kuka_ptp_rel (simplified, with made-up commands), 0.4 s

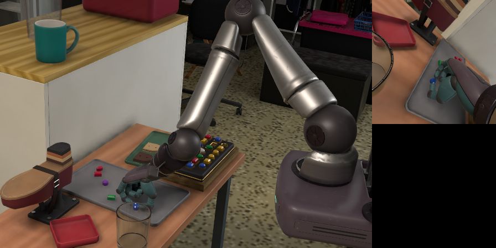R joints 38 56 45 123 48 -46 -57, 497 -6 788, 0 0 -100, 96 -27 0, 10, tips 18 29 107, 17 65 108, 6 43 74, -10 41 66, -21 39 60. Torso joints 664. Camera 209 1179 1584, 14 -90 -41, -98 -18 8

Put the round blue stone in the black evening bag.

PTP_REL {A1 -0.02, A2 0.01, A3 -0.04, A4 0.08, A5 -0.10, A6 -0.06, A7 0.13}
GRIP(5.4)
SET_thumb({thumb_x -0.1, thumb_y 4.9, thumb_z -1.4})
SET_index({index_x 1.4, index_y -5.0, index_z 0.1})
